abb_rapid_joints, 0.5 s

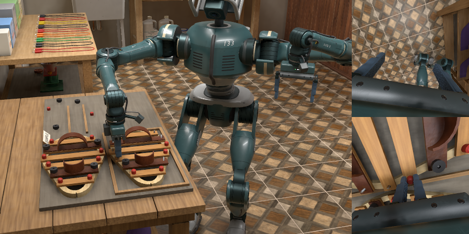R joints 89 35 -99 67 -86 80 -88, 576 -247 64, 0 1 -100, 87 50 0, 15. L joints 117 71 -93 110 107 -108 42, 380 342 274, 0 0 -100, 0 -100 0, 110. Torso joints 254. Base. Camera 1920 356 855, -88 -25 -41, -28 96 0
T_ROB_R: MoveAbsJ [88.9,34.8,-99.4,67.1,-86.2,80.2,-87.9], vmax, fine, tool0;
T_ROB_R: g_MoveTo 14.8;
T_ROB_L: MoveAbsJ [117.3,71.4,-92.8,110.5,106.8,-108.1,41.6], vmax, fine, tool0;
T_ROB_L: g_MoveTo 110.0;
Set_torso [254.1];
Set_base [0.0,0.0,0.0];

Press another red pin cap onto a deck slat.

T_ROB_R: MoveAbsJ [87.6,34.4,-99.6,66.4,-86.6,78.9,-88.2], vmax, fine, tool0;
T_ROB_R: g_MoveTo 0.0;
T_ROB_L: MoveAbsJ [117.3,71.3,-92.8,110.4,106.7,-108.1,41.6], vmax, fine, tool0;
Set_base [0.2,0.1,0.0];
